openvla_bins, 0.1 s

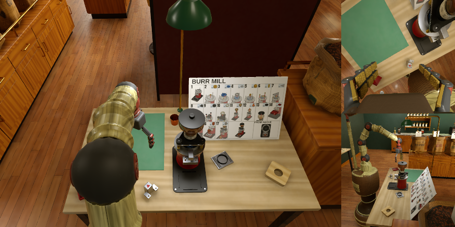R -140 115 976, 3 66 75, 88 33 -33, 122. Base. Camera 1084, -1 -67 -75

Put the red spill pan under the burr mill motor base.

113 140 134 128 133 133 238 128 128 128
